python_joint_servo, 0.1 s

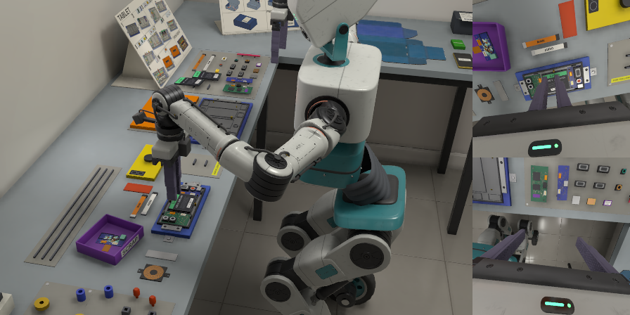R joints 158 79 -120 122 -59 115 -134, 285 -360 964, 0 0 -100, 0 -100 0, 128. L joints 119 78 -102 106 101 -105 28, 388 420 878, -1 0 -100, -1 -100 0, 17. Torso joints 195. Base. Camera -58 1503 1726, 21 -82 -54, -96 -26 2
right.servo_j([2.754, 1.377, -2.087, 2.123, -1.029, 2.005, -2.331])
right.gripper.move(0.128)
left.servo_j([2.084, 1.360, -1.777, 1.843, 1.758, -1.831, 0.486])
left.gripper.move(0.017)
torso.move(0.195)
base.move(0.000, 0.000, 0.000)

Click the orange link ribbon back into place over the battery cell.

right.servo_j([2.754, 1.379, -2.088, 2.124, -1.030, 2.005, -2.332])
left.servo_j([2.088, 1.348, -1.790, 1.813, 1.749, -1.823, 0.320])
